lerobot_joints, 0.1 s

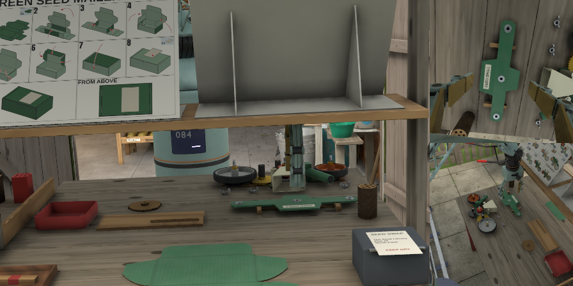R joints -22 52 90 0 39 -68, 824 318 943, -2 -1 -100, -100 1 2, 136. Torso joints 231. Camera 2398 170 1363, -98 -3 -21, -2 100 -5
{"j1.pos": -21.8, "j2.pos": 51.9, "j3.pos": 90.4, "j4.pos": -0.1, "j5.pos": 39.0, "j6.pos": -67.5, "grip.pos": 77, "t1.pos": 231.4}

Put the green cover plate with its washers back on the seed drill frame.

{"j1.pos": -21.8, "j2.pos": 52.0, "j3.pos": 91.3, "j4.pos": 0.1, "j5.pos": 36.5, "j6.pos": -68.0, "grip.pos": 77, "t1.pos": 231.5}
